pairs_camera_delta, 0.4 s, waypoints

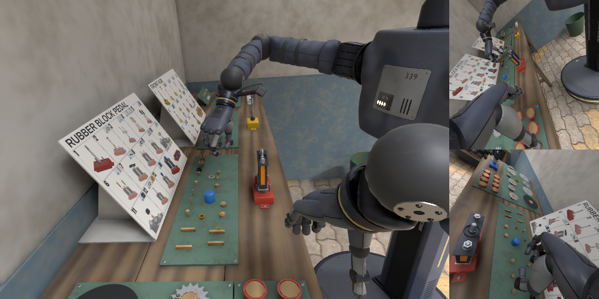R -6 11 781, 7 90 42, -53 39 -75, 15, tips 17 25 107, 17 68 108, 7 43 74, -10 40 66, -21 39 59. L 155 150 381, 6 91 42, 19 40 -90, 96, tips 15 12 123, 21 -106 124, 4 -106 125, -13 -107 122, -28 -104 102. Base. Camera 447, -7 -90 -42

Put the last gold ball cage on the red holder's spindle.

R: position x=-39 y=+57 z=+66 rotation rx=-2.3 ry=-25.7 rz=-12.2 grip=+1 thumb thumb_x=+0 thumb_y=-1 thumb_z=+1 index index_x=+0 index_y=+0 index_z=+0 middle middle_x=+0 middle_y=+0 middle_z=+0 ring ring_x=+0 ring_y=+0 ring_z=-1 little little_x=+0 little_y=+0 little_z=+0 | L: position x=+0 y=+0 z=+0 | base forward=+0 left=+0 turn_left=+0.0
